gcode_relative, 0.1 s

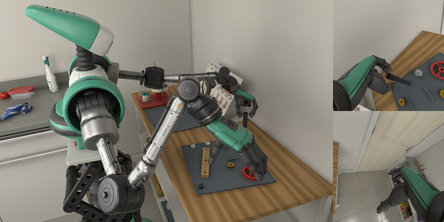R 334 -561 395, -1 0 -100, 77 -64 0, 96, tips 15 -12 123, 21 106 124, 4 106 125, -13 107 122, -28 104 102. L 671 -38 210, -1 0 -100, -98 19 1, 36, tips 15 -21 125, 24 -73 126, 6 -72 125, -10 -40 66, -22 -39 60. Base. Camera 66 -1038 816, 20 87 -44, 96 -26 -8

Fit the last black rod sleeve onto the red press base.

T2 G91 G1 X-0.3 Y-0.5 Z0.1 A0.0 B0.0 C0.0 S34.4
T2 M100 (thumb) 0.0 -2.9 0.1
T2 M100 (index) -0.1 3.3 0.3
T2 M100 (middle) 0.0 2.5 0.0
